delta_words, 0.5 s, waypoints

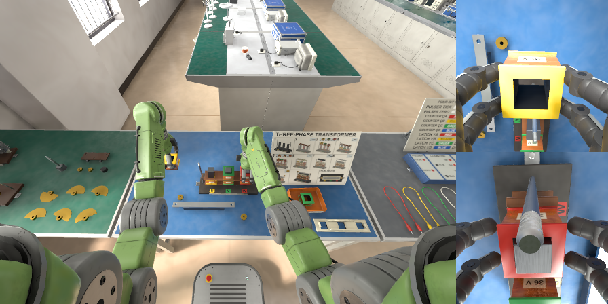R 90 724 435, 0 100 1, -1 1 -100, 61, tips 18 -38 142, 18 39 139, -18 39 139, -18 -39 142. L -248 610 429, 0 100 1, 1 -1 100, 45, tips 18 30 146, 18 -31 146, -18 -31 146, -18 30 146. Base. Head 0 52. Camera 1672, 0 79 61, 100 0 0

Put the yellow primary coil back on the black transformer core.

R right 47 up 86 near 9 tipaway 0 open 9t500488505i500495493m500495493r500502495 L right 111 up 30 away 4 tipaway 0 close 15t500479493i500530489m500530489r500470489 B500500500
